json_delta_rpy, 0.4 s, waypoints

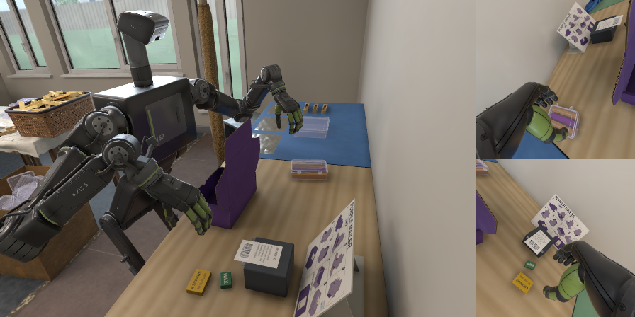R 399 -270 219, 0 0 -100, 91 42 0, 59, tips 15 10 124, 21 85 125, 4 84 125, -12 85 122, -27 87 109. L 372 351 220, -1 -1 -100, -91 42 0, 59, tips 15 -10 124, 21 -84 125, 3 -84 125, -13 -84 121, -28 -87 109. Base. Camera 810 -647 658, -50 74 -46, 85 53 -8

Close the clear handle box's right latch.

{"right": {"position": {"x": -3.2, "y": 0.5, "z": 1.2}, "rotation": {"roll": -0.2, "pitch": -0.2, "yaw": 0.2}, "thumb": {"thumb_x": 0.1, "thumb_y": -0.2, "thumb_z": 0.0}, "index": {"index_x": 0.0, "index_y": 0.2, "index_z": 0.0}, "middle": {"middle_x": 0.0, "middle_y": 0.2, "middle_z": 0.0}, "ring": {"ring_x": 0.0, "ring_y": 0.2, "ring_z": 0.0}, "little": {"little_x": 0.1, "little_y": 0.0, "little_z": 0.0}}, "left": {"position": {"x": -3.1, "y": 0.5, "z": 1.1}, "rotation": {"roll": 0.1, "pitch": 0.2, "yaw": 0.1}, "thumb": {"thumb_x": 0.1, "thumb_y": 0.2, "thumb_z": 0.0}, "index": {"index_x": -0.1, "index_y": 0.3, "index_z": 0.0}, "middle": {"middle_x": 0.0, "middle_y": -0.2, "middle_z": 0.0}, "ring": {"ring_x": 0.0, "ring_y": -0.2, "ring_z": 0.0}}, "base": {"forward": 10.3, "left": 1.3, "turn_left": -0.5}}
